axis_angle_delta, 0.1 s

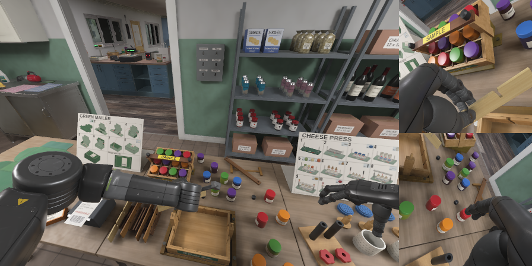R 197 -475 1072, 0 0 -100, 89 45 0, 96, tips 15 -12 123, 23 106 124, 6 106 125, -10 40 67, -21 39 60. L 455 -43 927, 9 5 -99, -99 -13 -10, 0, tips 15 -39 124, 24 -53 125, 6 -53 125, -10 -42 56, -22 -42 51. Base. Head -13 33. Camera 77 -24 1490, 81 -19 -55, -23 -97 0

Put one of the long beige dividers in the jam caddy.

right position: 0.0 0.0 0.0; thumb: 0.0 0.0 0.0; index: 0.0 0.0 0.0; middle: 0.0 0.0 0.0; ring: 0.0 0.0 0.0; little: 0.0 0.0 0.0
left position: -4.1 -3.4 -0.1; rotation: 0.01 0.00 -1.00 16.8; thumb: 0.2 -1.5 -0.5; index: -0.2 0.7 -0.3; middle: 0.0 0.6 -0.3; ring: 0.0 0.0 0.0; little: 0.0 0.0 0.0
base: 0.0 0.0 0.0
